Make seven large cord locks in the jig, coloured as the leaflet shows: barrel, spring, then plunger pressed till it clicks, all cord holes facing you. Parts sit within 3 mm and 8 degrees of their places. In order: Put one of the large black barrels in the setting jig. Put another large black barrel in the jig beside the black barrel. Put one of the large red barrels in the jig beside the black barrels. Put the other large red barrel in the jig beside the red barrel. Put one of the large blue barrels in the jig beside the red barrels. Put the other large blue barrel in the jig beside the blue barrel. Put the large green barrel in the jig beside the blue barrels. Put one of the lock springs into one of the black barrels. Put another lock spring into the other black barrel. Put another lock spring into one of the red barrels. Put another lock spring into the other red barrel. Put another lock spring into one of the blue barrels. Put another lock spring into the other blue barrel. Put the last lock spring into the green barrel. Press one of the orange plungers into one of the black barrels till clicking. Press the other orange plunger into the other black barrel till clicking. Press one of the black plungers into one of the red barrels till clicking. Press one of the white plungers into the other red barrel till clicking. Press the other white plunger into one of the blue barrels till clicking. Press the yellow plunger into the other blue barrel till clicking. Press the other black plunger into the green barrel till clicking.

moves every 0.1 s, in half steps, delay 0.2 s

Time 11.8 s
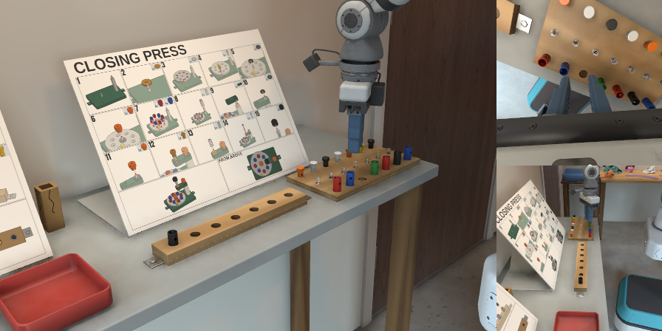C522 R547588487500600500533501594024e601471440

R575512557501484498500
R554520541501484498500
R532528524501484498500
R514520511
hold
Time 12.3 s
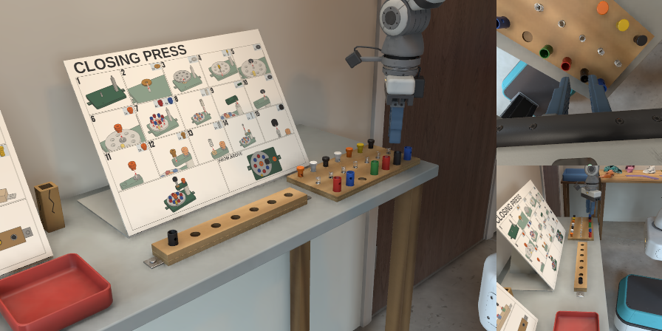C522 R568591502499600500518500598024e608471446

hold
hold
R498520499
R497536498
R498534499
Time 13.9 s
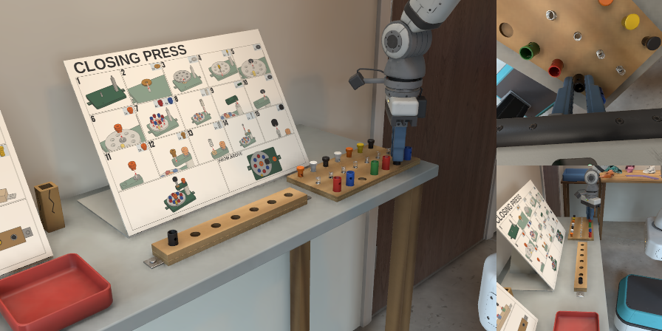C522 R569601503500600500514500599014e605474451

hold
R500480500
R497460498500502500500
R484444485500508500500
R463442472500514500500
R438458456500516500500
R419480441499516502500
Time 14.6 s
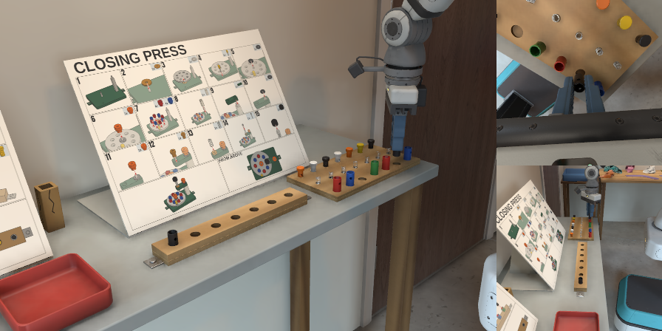C522 R568593502500600500517500599014e607471447

R408494436499518502500
R408500433499518502500
R408500433499516502500
R409500434499516502500
R409502434499518502500
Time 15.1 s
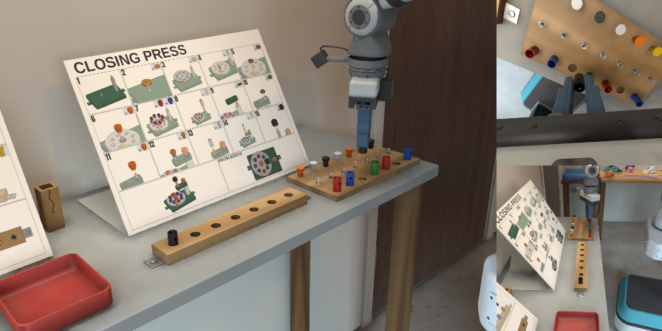C522 R546587487500600501533499595014e602471440

R409502434497518500500
R409500434497518500500
R409500434499518502500
R409500434499516502500
R408502436499516502500
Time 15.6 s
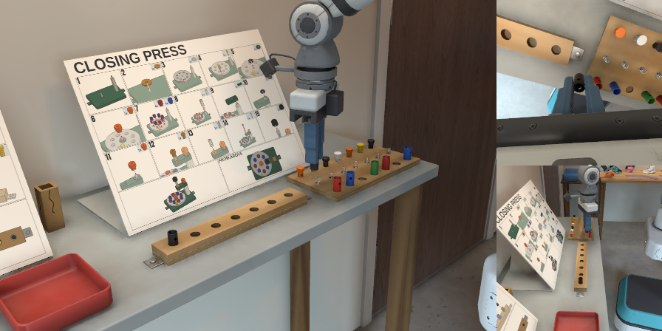C522 R522587469501600500548500588014e589475436

R409502434499518502500
R409500434499518502500
R409500434499516502500
R411502435500516500500
R416510439500518500500
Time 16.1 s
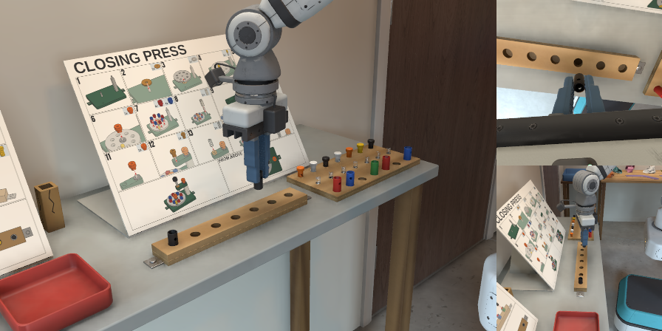C522 R497587452500600500562500579014e574482430

R424518445499518502500
R446528462499516502500
R471534478499516502500
R489522492
hold
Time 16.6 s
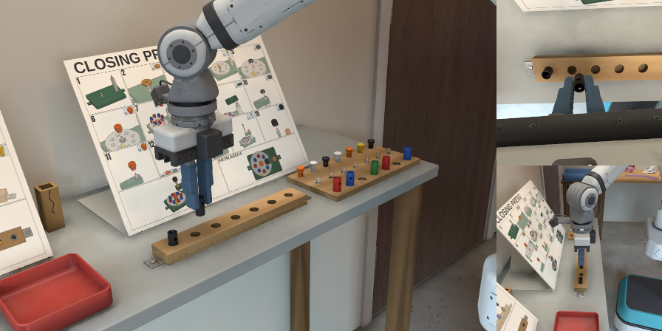C522 R475592436500600500575499567014e558495425

hold
R502500501
hold
hold
R500508500500504500500
R501518498500508500500
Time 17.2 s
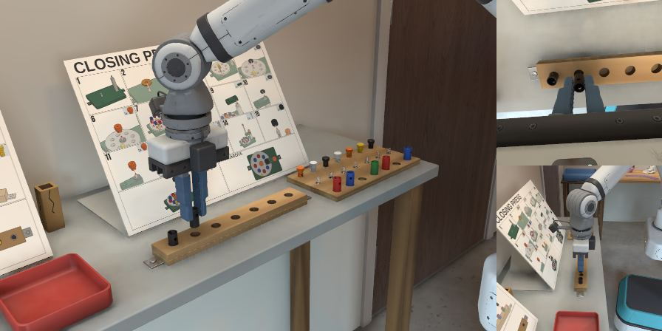C522 R474594436500600500576500565014e557496425

R501522498
R500518500500502500500
R500518500
R500518500
R500510500
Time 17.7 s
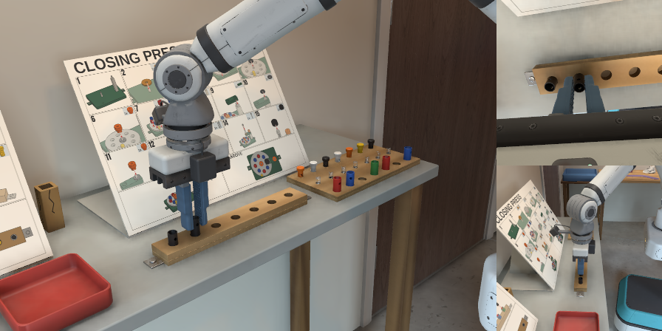C522 R474598436500600500579500562014e556497425

hold
hold
R500502500500500500510
hold
hold
hold
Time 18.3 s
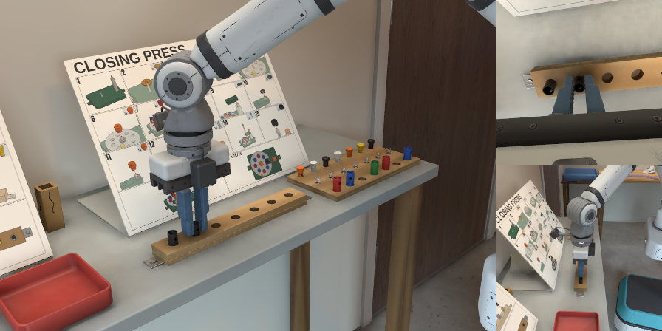C522 R474600436500600500579500562016e555498425

hold
hold
R500476500
R505454504
R527450518500502500500
R553460533500504500500
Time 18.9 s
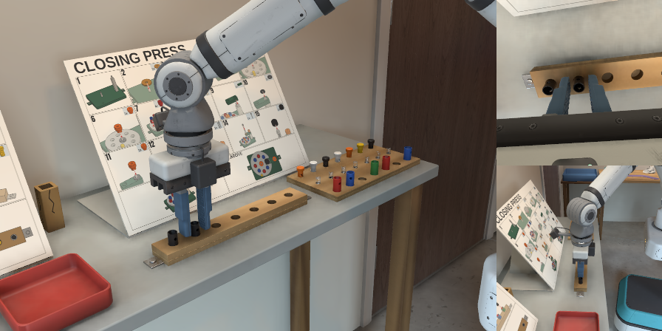C522 R474597436500600500579500562024e557496425

R574474548500506500500
R588488556500506500500
R591498561501506498500
R591500561501506498500
R593500560500506500500
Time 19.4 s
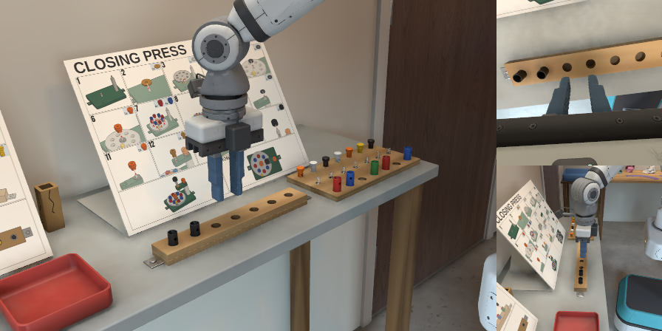C522 R490590445499600500581501558024e569486428

R594498561500506500500
R594498561501504498500
R593500560501504498500
R588504559501506498500
R582508554501506498500
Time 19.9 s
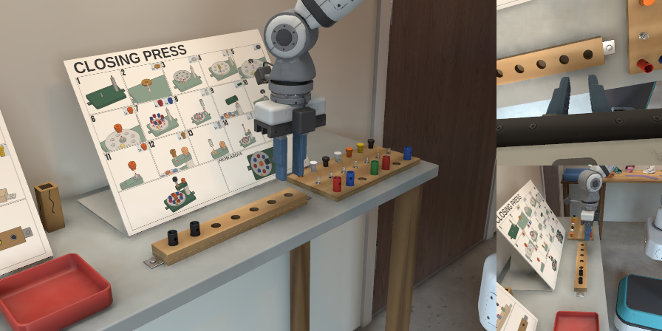C522 R515590462499600500584501554024e585476434

R560516540501506498500
R539520525
R519514512501502498500
R505504504500502500500
R500500500
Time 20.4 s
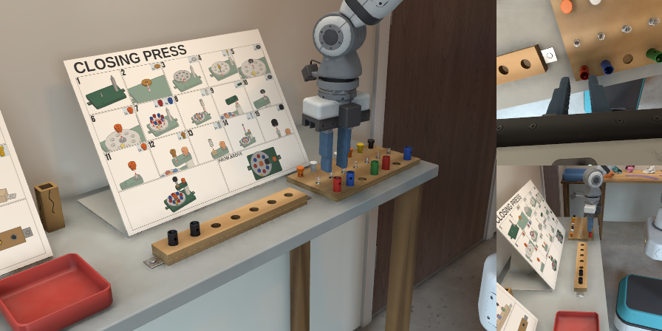C522 R534593474499600500586500550024e594473437

hold
R500504500
R500520500
R502534501
R502532501
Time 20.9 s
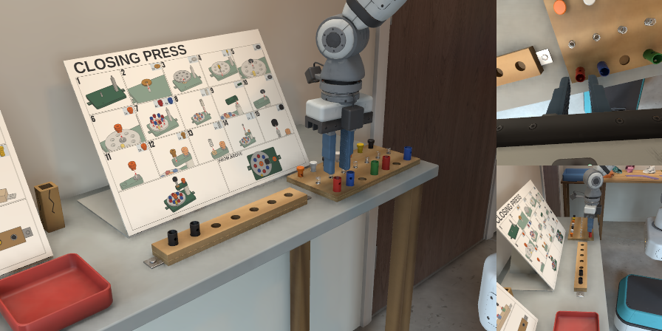C522 R535594474499600500587500549024e594473438

R500522503
R500510500
hold
hold
R500500500500500500476
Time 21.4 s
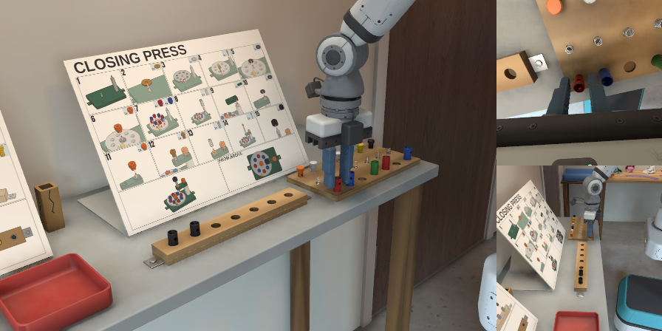C522 R535601475500600500587500550024e590475440

hold
hold
hold
hold
hold
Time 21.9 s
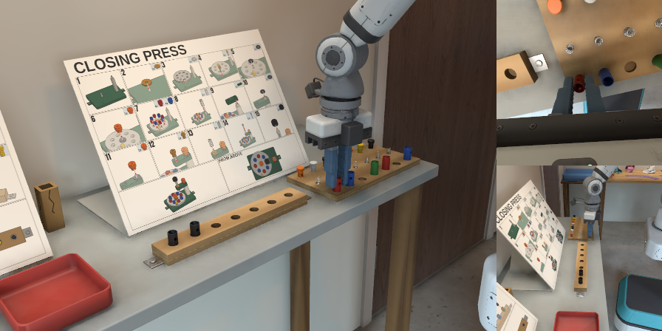C522 R535601474500600500587500550015e590476440

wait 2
R500482500
R498464499
R484450488500498500500
R464448478500494500500
R441464463498492499500
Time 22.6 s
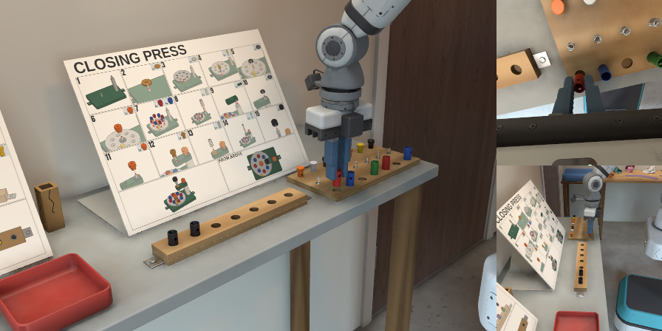C522 R533594474499600500587500550014e593474438

R423482452498494499500
R414494448500494500500
R414498445500492500500
R414500445499492502500
R414502445499494502500
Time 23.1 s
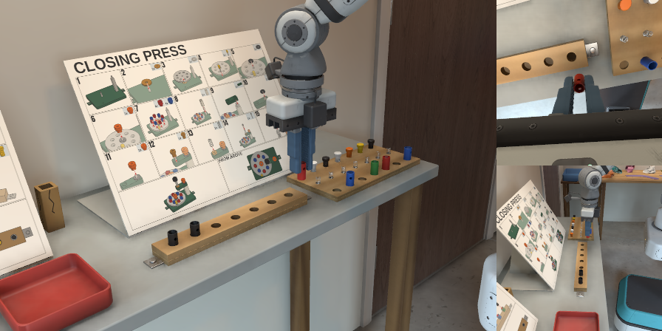C522 R516589463500600500583499555014e587476434

R415500446499494502500
R415500446499494502500
R417506450500494500500
R427514455500492500500
R449524469499492502500
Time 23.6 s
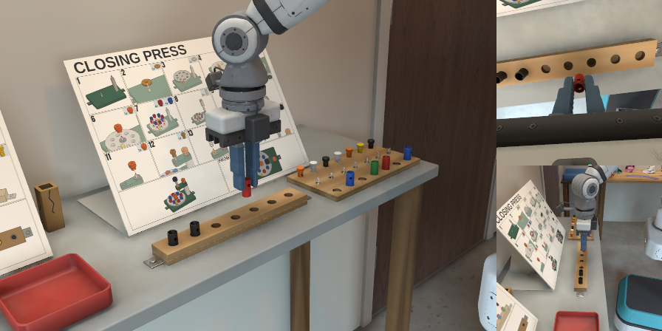C522 R492589448500600500580500560014e572484430

R472526481500494503500
R487518490
hold
hold
hold
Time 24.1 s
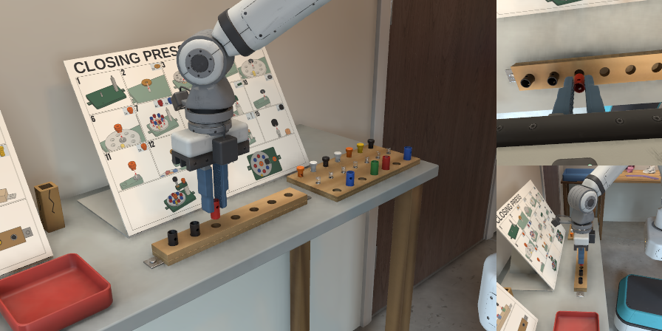C522 R482594442500600500577500564014e562491427

hold
R502508501
R502516501
R500520500
R500518500
R500518500
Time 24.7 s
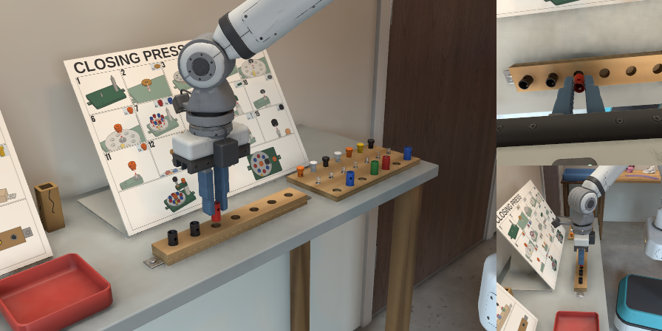C522 R482596442500600500577500564014e562492427

R502518501
R502512501
hold
hold
R502500501498500499510
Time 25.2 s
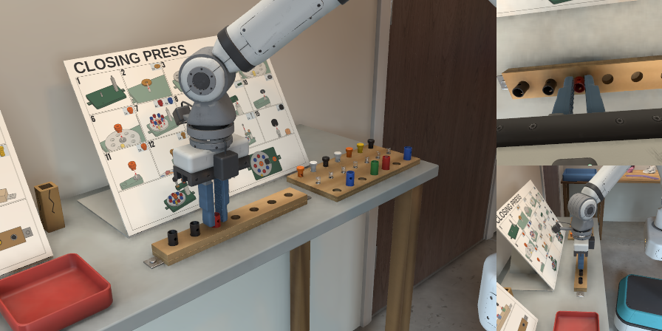C522 R482600442499600500577500564014e560493428

hold
hold
hold
hold
hold
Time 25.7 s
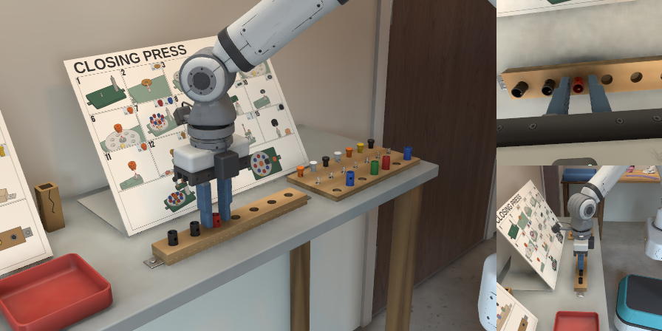C522 R482600442500600499577500564024e560494428

R498478499
R503458502502498501500
R522450514502488501500
R541454529501478498500
R560470543501472498500
R577488553500472500500
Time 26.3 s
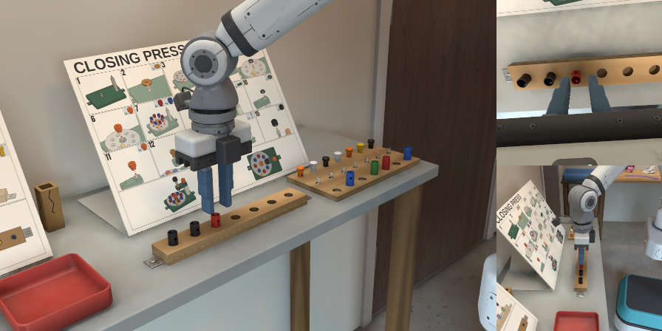C522 R484593444499600500574500567024e564490428

R584496558500472500500
R584498558500472500500
R584500558501474498500
R584500558501474498500
R584498558501472498500
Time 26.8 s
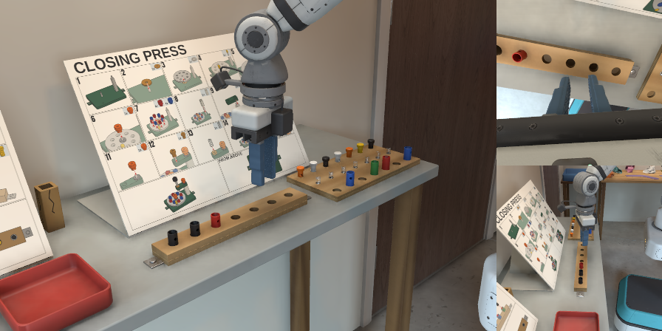C522 R504589457499600500554501584024e578480433

R584498558501472498500
R584500558501472498500
R584500558501472498500
R584498558501474498500
R584500558500474500500
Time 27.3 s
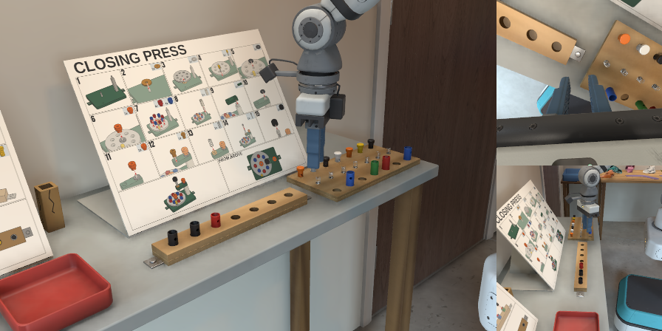C522 R529589475500600500528500596024e594473438

R583500560501472498500
R583500560501472498500
R581504556501472498500
R573510550501472498500
R552518537501472498500
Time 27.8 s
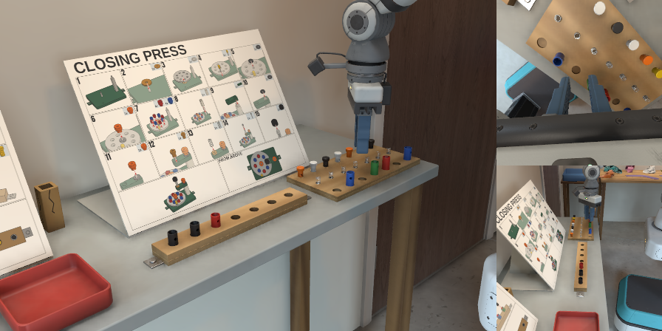C522 R550589489499600500505500600024e602471441

R532524524501476498500
R514516511501484498500
R505506504
hold
hold
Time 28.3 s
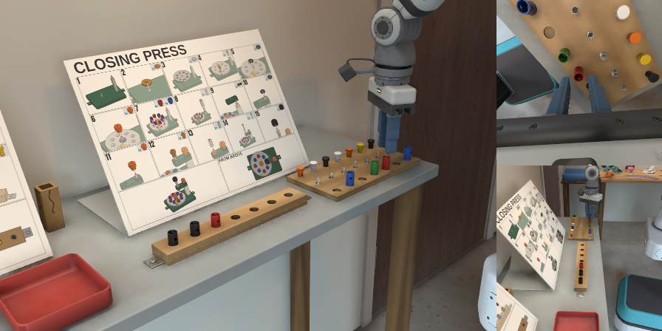C522 R563594497500600500482500598024e605471445

R498518499
R497536498
R498536499
R500522500
R500510500
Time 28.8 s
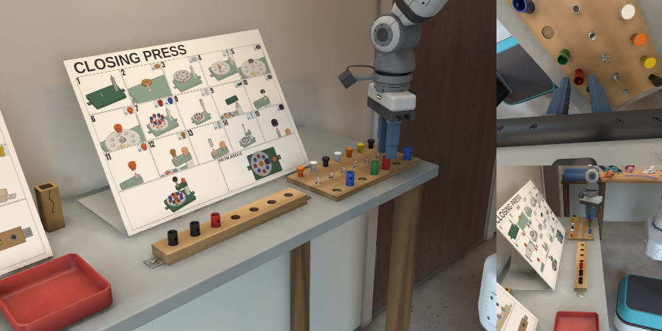C522 R562599497500600500482500598024e603473448

hold
hold
R501498498502500501476
hold
R500500500
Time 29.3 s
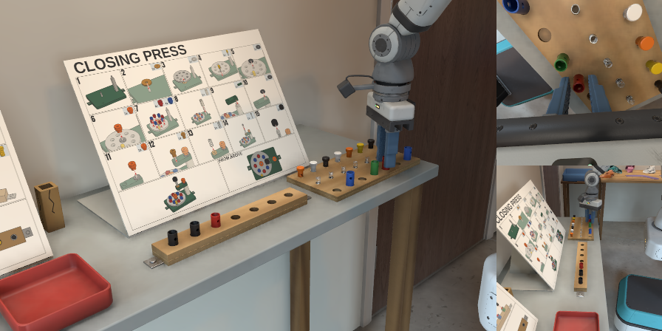C522 R562601497500600500482500598024e602474449

hold
hold
hold
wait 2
R500482500
R497462498500504500500
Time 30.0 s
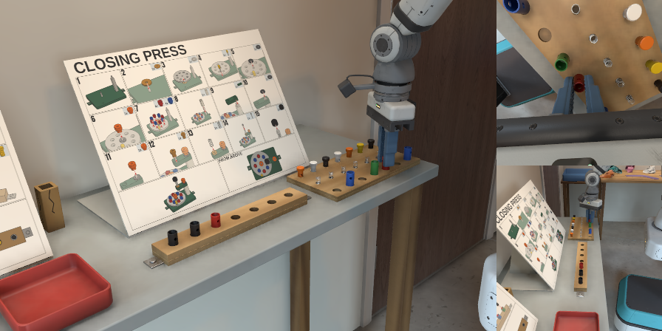C522 R562601497500600501482499598014e602474449

R484446488500514500500
R465442476498524499500
R440458460497528500500
R423480447499530502500
R413494442500530500500
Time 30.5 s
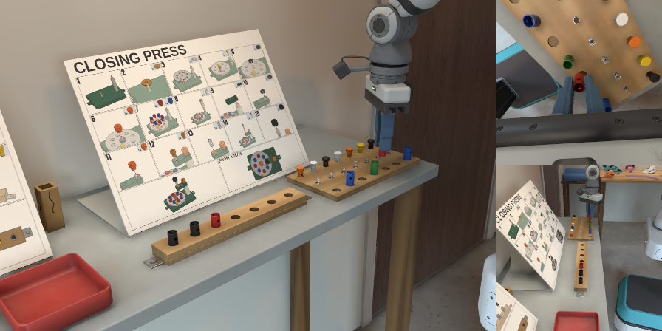C522 R559591495500600500492500600014e605471443

R413498439499530502500
R411500438499530502500
R410500440499530502500
R410502440499530502500
R412502441499530502500
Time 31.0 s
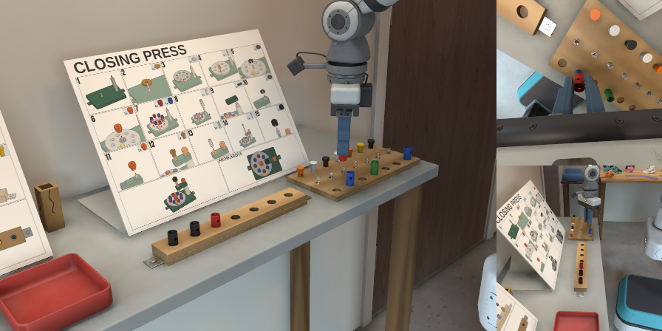C522 R536588479500600501520499598014e596472438

R413500439499530502500
R413500439499530502500
R412500441499528502500
R413502442499528502500
R418508443499530502500
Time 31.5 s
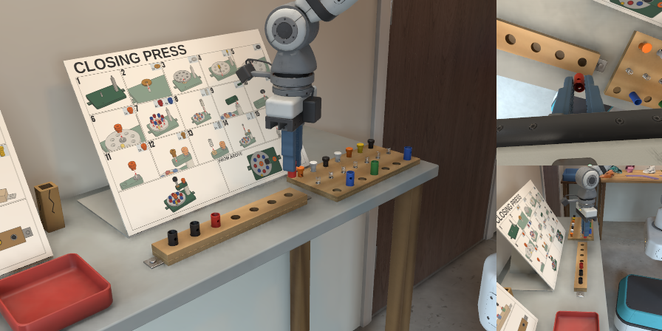C522 R512588463500600501547499588014e583478434

R426516449499530502500
R447526465499530502500
R470530480499528502500
R489520492499516502500
R497506498500506500500
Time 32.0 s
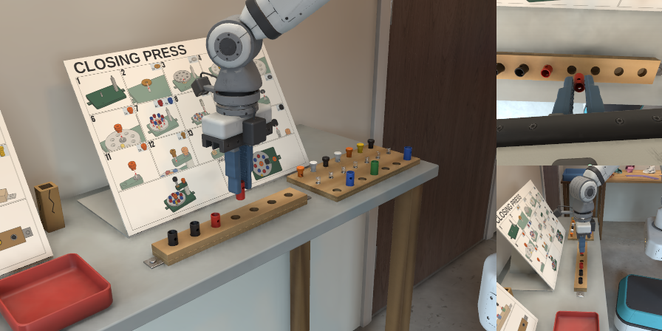C522 R490592449500600500572500570014e568487430

hold
hold
R503508500
R502518497500502500500
R501520498500504500500
